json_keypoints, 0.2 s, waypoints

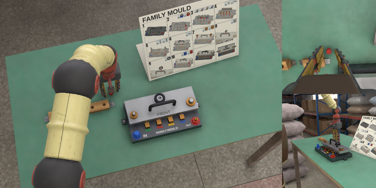R 501 -408 36, 0 0 -100, -34 -94 0, 42. Base. Camera -99 -149 1433, 33 -23 -91, -56 -83 1
{"arm": {"points": [500.6, -408.3, 155.9, 511.2, -378.8, 36.1, 490.2, -436.8, 35.8]}, "base": [0.0, 0.0, 0.000]}

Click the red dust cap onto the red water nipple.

{"arm": {"points": [500.4, -407.3, 143.7, 511.3, -378.0, 23.8, 490.3, -436.0, 23.6]}}
